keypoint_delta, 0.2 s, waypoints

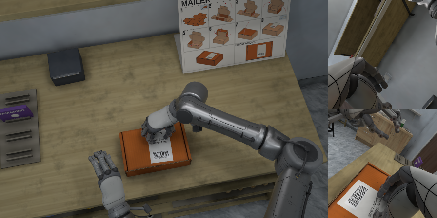R -20 1204 430, -1 99 -11, -98 -4 -18, 30, tips 15 28 134, 25 74 136, 7 74 135, -11 74 131. L -198 1101 318, -53 36 77, -1 90 -43, 30, tips 15 -27 134, 25 -74 136, 7 -73 135, -11 -74 131. Base. Camera 1298, 0 91 41, 100 0 0

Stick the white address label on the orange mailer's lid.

R501510500504500503495499501t500499500i500500500m500500500r500499500 L500500499501503499501495503t500500500i501500500r500500500 B500500500
